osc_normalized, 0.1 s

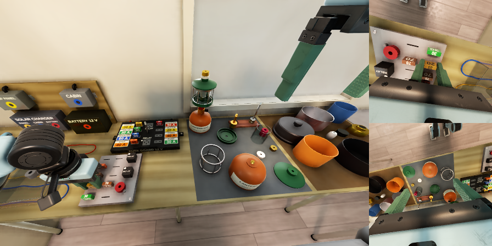R 365 -231 363, 0 0 -100, 0 100 0, 110. L 391 279 34, 0 0 -100, 1 100 0, 30. Base. Camera 211 -7 453, 73 -6 -68, -8 -100 0

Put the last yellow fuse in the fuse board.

[0.000, 0.000, 0.000, 0.000, 0.000, 0.000, -1.00, 0.000, 0.000, 0.000, 0.000, 0.000, 0.000, 1.00, 0.000, 0.000, 0.000]
